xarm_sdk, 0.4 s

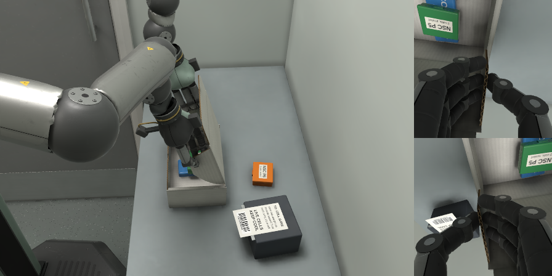R 529 30 174, 33 2 -94, 0 100 2, 0, tips 0 -10 144, 23 4 145, 0 6 146, -23 9 147. L 513 234 173, 31 4 -95, -16 99 -1, 0, tips 0 10 145, 23 -5 145, 0 -6 146, -23 -7 147. Base. Camera 606 -665 932, -5 71 -70, 100 5 -2
right.set_servo_cartesian([528.6, 29.6, 174.4, 178.5, 19.4, 179.8])
right.set_gripper_position(0)
right.move_thumb(0.0, -10.2, 144.3)
right.move_index(23.0, 3.7, 144.8)
right.move_middle(0.0, 6.3, 145.5)
right.move_ring(-23.0, 9.0, 146.8)
left.set_servo_cartesian([513.0, 234.5, 172.7, -179.2, 18.4, -170.7])
left.set_gripper_position(0)
left.move_thumb(0.0, 10.2, 145.3)
left.move_index(23.0, -5.5, 145.1)
left.move_middle(0.0, -5.7, 146.1)
left.move_ring(-23.0, -6.9, 146.9)
base.move(0.0, 0.0, 0.0)

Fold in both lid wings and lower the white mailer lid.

right.set_servo_cartesian([510.1, 22.7, 156.8, 177.7, 31.8, 180.1])
right.move_thumb(0.0, -0.7, 140.6)
right.move_index(23.0, 3.2, 144.3)
right.move_middle(0.0, 1.3, 143.6)
right.move_ring(-23.0, 2.6, 144.2)
left.set_servo_cartesian([494.2, 227.2, 153.6, -178.1, 30.8, -170.6])
left.move_thumb(0.0, -1.8, 140.2)
left.move_index(23.0, -3.3, 144.3)
left.move_middle(0.0, 0.3, 143.5)
left.move_ring(-23.0, -2.1, 144.9)
base.move(0.2, 0.0, 0.0)
